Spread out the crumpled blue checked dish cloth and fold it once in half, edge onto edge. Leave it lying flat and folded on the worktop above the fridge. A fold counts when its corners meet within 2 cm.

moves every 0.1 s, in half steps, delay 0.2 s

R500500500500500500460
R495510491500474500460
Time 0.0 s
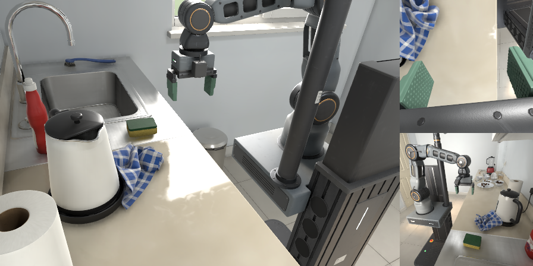C533 R504585432500600500590500544094e583522458

R486526479500436500460
R479536468500412500460
R479538466500406500466
R479536468500406500500
R479538468500404500500
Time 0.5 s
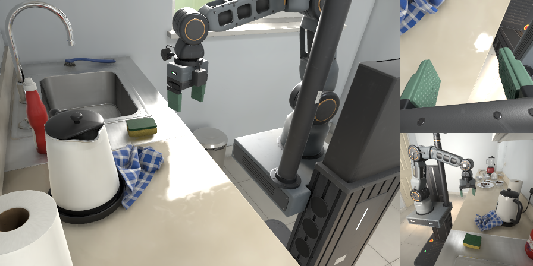C533 R501590427500600500559500581070e579523456

R479538466500402500500
R479538466500402500500
R479538468500404500500
R479538470500406500500
R481538472500406500500
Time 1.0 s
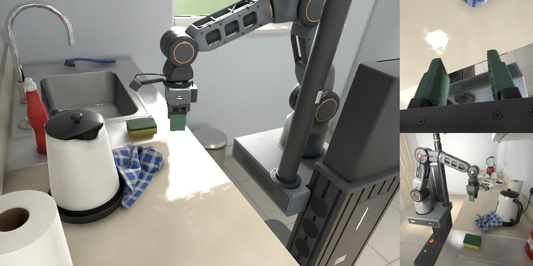C533 R495601418500600500474500596049e570527450

R481536472500404500500
R480536474500404500500
R480536478498406500500
R480538482498406500500
R479538484500404500500
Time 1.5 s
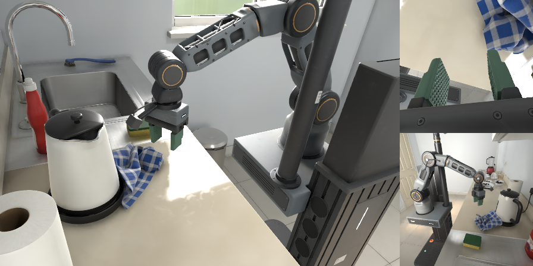C533 R489611411500600500409500541049e562532445

R479538484500404500500
R479538484500402500500
R481538484500404500500
R481538486500406500500
R481536486500406500500
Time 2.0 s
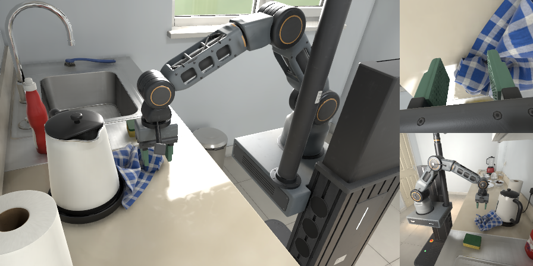C533 R484621406500600500411501454049e554539441

R481538486500404500500
R485528489498428500500
R492512495498466502500
hold
R502498500500500500500
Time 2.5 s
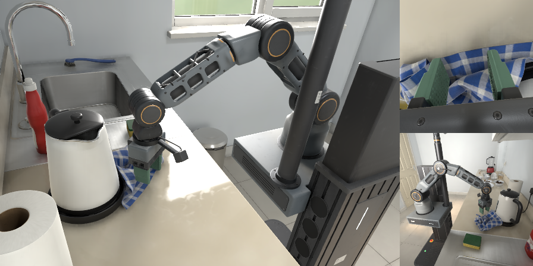C533 R479630403500600500467500406049e548546437

hold
hold
R498512502
R494532503
R492544503
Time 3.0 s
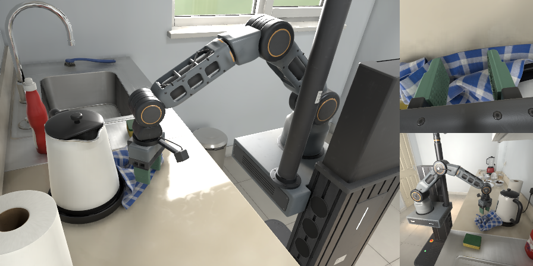C533 R479630403500600500468500405049e548546437

R492546503
R494534503
R496520502
hold
R500512502
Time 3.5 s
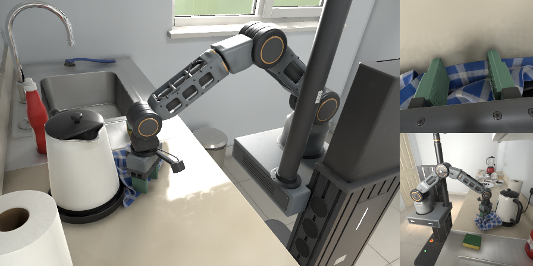C533 R477639403500600500468500405049e545550436

R500508502
hold
R500506502
hold
R519506494500510500500
R546506480500526500500
R565506472500536498500
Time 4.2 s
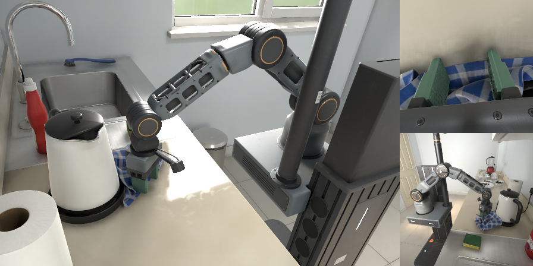C533 R477639404500600500468500405049e544550436

R569506470500538498500
R567506472500538498500
R563506476500538498500
R554506485500538500500
R547506492500538500500
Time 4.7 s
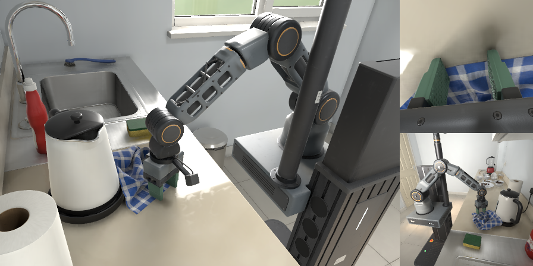C533 R491639397500600500442500419049e552543434

R540506500500538498500
R534506505500540498500
R531506511500540498500
R531506511500538500500
R529506511500538500500
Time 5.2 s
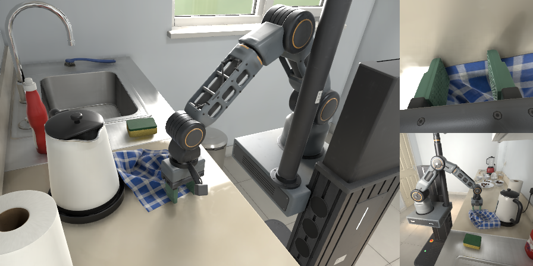C533 R502639395500600500417500444049e558539434

R527506513500538498500
R527506515500538498500
R527506517500538500500
R528506519500538500500
R528506521500540500500
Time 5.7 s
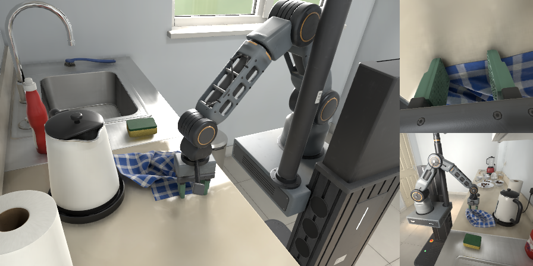C533 R509639398500600500403500476049e562535436

R528506523500540500500
R528506525500538500500
R527506529500538498500
R525506530500538500500
R525506530500538500500
